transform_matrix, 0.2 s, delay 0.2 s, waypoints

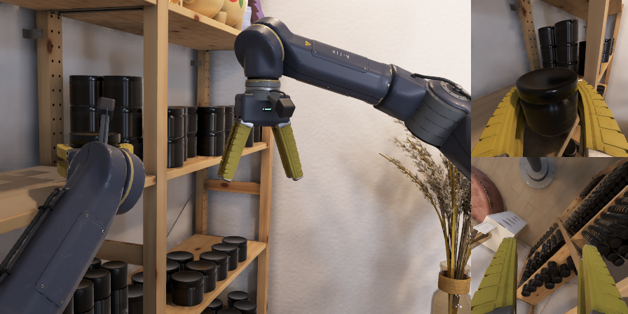R 585 0 1412, 0 0 -100, 41 91 0, 104. L 764 240 1447, 94 -33 0, -33 -94 0, 83. Camera -64 588 1559, 77 -63 -12, -63 -78 2
right matrix: -0.910 0.414 -0.001 0.585 0.414 0.910 -0.002 0.000 0.000 -0.002 -1.000 1.412; gripper: 0.104
left matrix: -0.004 -0.330 0.944 0.764 0.002 -0.944 -0.330 0.240 1.000 0.001 0.004 1.447; gripper: 0.083

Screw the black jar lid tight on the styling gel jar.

left matrix: -0.004 -0.408 0.913 0.734 0.002 -0.913 -0.408 0.211 1.000 0.001 0.005 1.445; gripper: 0.063
